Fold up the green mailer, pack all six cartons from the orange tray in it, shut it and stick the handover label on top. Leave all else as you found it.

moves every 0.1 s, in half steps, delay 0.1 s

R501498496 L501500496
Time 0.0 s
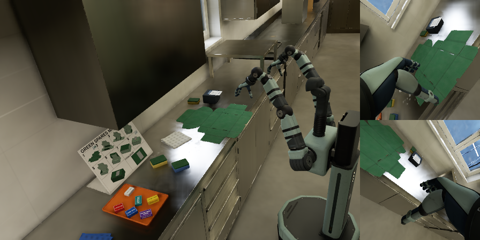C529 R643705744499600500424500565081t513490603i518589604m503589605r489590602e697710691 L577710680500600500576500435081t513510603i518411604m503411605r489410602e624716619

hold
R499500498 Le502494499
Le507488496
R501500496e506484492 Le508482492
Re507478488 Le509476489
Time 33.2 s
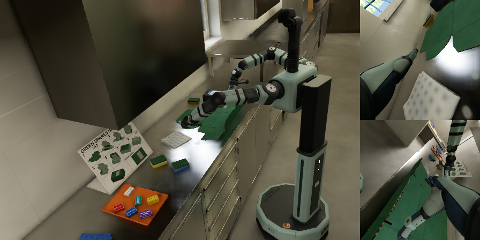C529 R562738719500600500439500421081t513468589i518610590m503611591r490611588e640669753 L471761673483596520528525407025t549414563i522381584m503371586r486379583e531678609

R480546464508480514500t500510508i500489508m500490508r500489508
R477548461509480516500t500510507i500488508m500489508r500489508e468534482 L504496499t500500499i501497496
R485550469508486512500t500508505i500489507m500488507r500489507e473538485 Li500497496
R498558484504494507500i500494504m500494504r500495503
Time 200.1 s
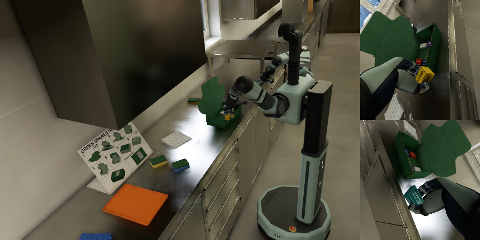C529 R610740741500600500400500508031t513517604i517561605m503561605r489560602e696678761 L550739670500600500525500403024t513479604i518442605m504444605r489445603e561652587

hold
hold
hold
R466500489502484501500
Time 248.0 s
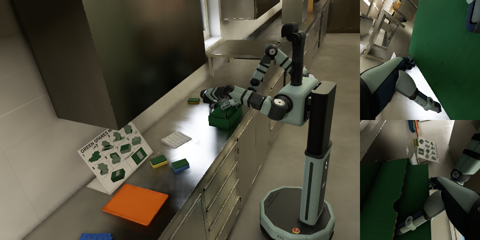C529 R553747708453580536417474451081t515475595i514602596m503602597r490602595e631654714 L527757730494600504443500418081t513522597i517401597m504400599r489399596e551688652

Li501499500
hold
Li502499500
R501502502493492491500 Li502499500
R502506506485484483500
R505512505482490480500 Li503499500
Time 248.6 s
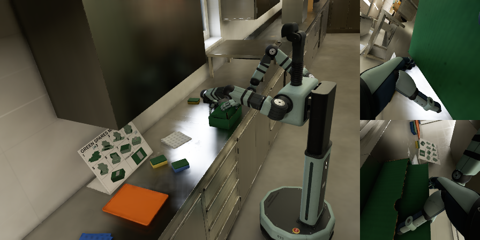C529 R553748708454583533418475449081t515475595i514602596m503603597r490604594e631654716 L527757730494600504443500418081t513522597i516400597m504400599r489399596e551688652

R510518497482502480500
R510520493483506478500 L503498497
R508520492483506476500t499501500i503497502m500499500
R508524492485506475500t500501501
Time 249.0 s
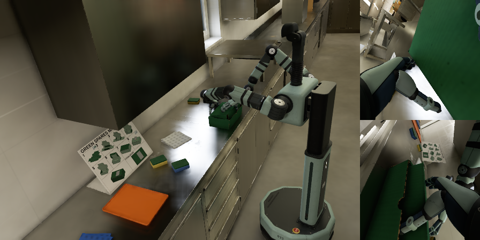C529 R554751708465592520415478452081t512477595i514606593m503603597r490604594e632655720 L527757730495600504443500418081t513522597i518399597m504400599r489399596e551688652

R509528493489504476500t501503501i504494504m501497501
R509526493493502481500t503506503i504491505m502495502
R505520496t503509504i504490506m502494503 Li501500500
Ri503490506
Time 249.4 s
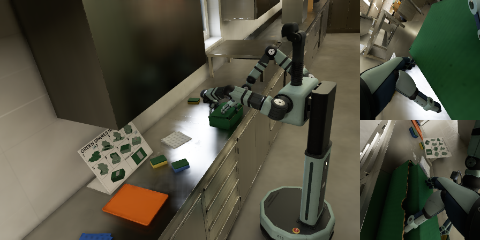C529 R555753706477597511411484457081t509478596i514606593m501606595r490604594e632656721 L527757730494600504443500418081t513522597i519399597m504400599r489399596e552688652

hold
hold
R503502497509502479500
R503488495515504465500 Li500501500
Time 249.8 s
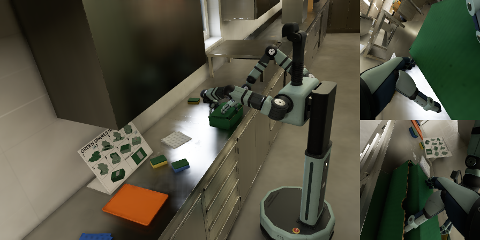C529 R555753706477597511411484457081t509479596i514606593m502606595r490604594e632656721 L527757730494600504443500418081t513522597i518399598m504400599r489399596e552689652

R500480492517506462500t502505502i502485508m501488506r500489507
R502482491516508467500t501490496i502502499m500502500r500500501
R503492495512506476500t500489495i502505497r500502499
R504500499506502486500i502508495m500506497e487510489 Li499499500
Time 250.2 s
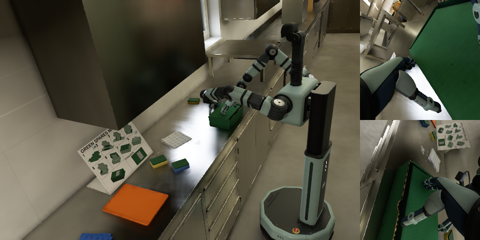C529 R556750705502598522409511461081t513486600i516597599m503597600r490598598e630652709 L527757730494600504443500418081t513522597i518400598m504400599r489399596e551688652

R502504501m501504498
Ri500501499m501504498
Ri500499501
hold
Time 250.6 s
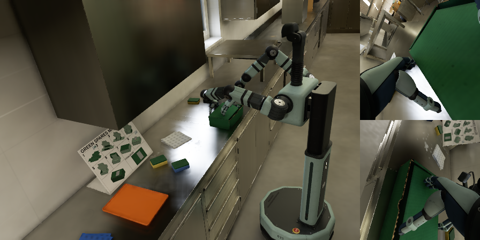C529 R556750705508597524409517462081t512476595i518604595m504602597r489604594e629653707 L527757730494600504442500418081t513522597i518399598m504400599r489399596e552688652

Rm500503500
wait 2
R502508499501500498500i500499500
R502510499m500500501
R502512499i499499500
R502504501t500502501i500498502m500499502r500497502 L499494496t500498501i500503502m500501501r500502501
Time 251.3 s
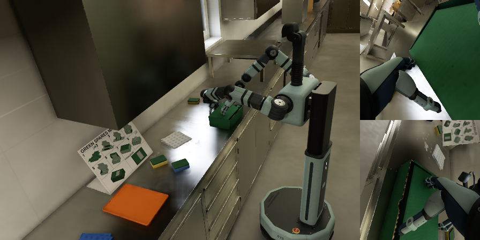C529 R556750705508597524409517462081t512476595i518603595m503604596r489604594e629653707 L527757730494600504442500418081t513522597i517399598m504400599r489399596e552688652

R514472505t500505504i500495504m500495504r500493504 L481460483t500495503i500507504m500505503r500506504
R523438514499502498500t500509505i500492506m500491506r500490506 L465426464t500492505i500510506m500508505r500509505
R528438548494508510500t500510506i500489506m500488506r500489506 L469434442t500490506i500511506m500510506r500511505
R529460583489514522500t500508504i500489506m500488506r500489505 L479460425t500492504i500511504m500511504r500511503
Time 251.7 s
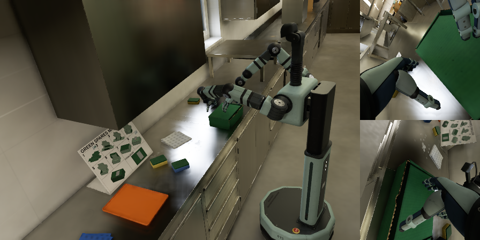C529 R558742708508597523408516463081t512481599i518598600m503599601r490596599e633649708 L521747725494600505442500418081t513516600i517406602m504405602r489405600e550684648

R526474603489516526500i500489505m500488504r500489503 L481476422t500493503i500512502m500512502r500511502
R522478608487518527500t500504502i500489503m500489502r500489501 L481480424t500493502i500510501m500511501r500510501
R521480606486518525500t500506502i500489501m500489500r500490500 L479480423t500491501i500509500m500511500r500510500
R524480603486518525500t500509502i500490500m500489500r500490500 L483478424498496499500t500491501i500509500m500511500r500510500
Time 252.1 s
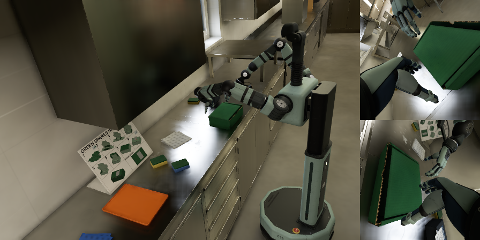C529 R563736731491599514403495475081t512488603i517583606m503584605r490583602e646647723 L517742707494600505442500418075t513507604i517421605m504419605r489419602e548674636

R526478603487518527500t500511501i500491499m500489500r500490500 L504480439497484497500t500491500i500511500m500511500r500511500
R524476603489518528500t500509501i500490500m500489500r500489500 L525484456498470494500t500491500i500511500m500511500r500511500
R525478605489518526500t500509500i500489500m500489500r500488500 L534488466496464493500t500489500i500511500m500511500r500511500
R525478605487518527500t500509500i500489500m500489500r500489500 L533490468496462493500t500489500i500511500m500511500r500511500
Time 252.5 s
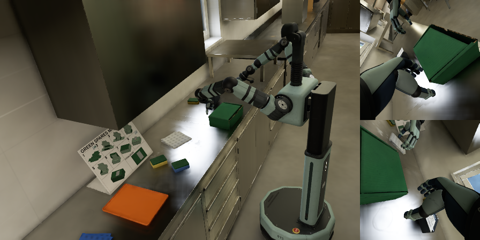C529 R568732753473596507404474490059t512500605i517571605m503571605r490570602e660651739 L518738695497600503456501410051t513496605i517433605m504432605r489432602e550665624

R523478604487518527500t500511500i500495500m500495500r500495500 L531490469496462493500t500490500i500511500m500512500r500511500
R519484599489518526500t500511500i500495500m500495500r500497500 L530488467498462492500t500490500i500505500m500505500r500505500
R500506566497516528500t500511500 L530488465498464494500t500490500i500505500m500505500r500505500
R479530537504518530500t501502500i500496500 L528490467496466495500t500495500i500501500m500501500r500503500e518476462
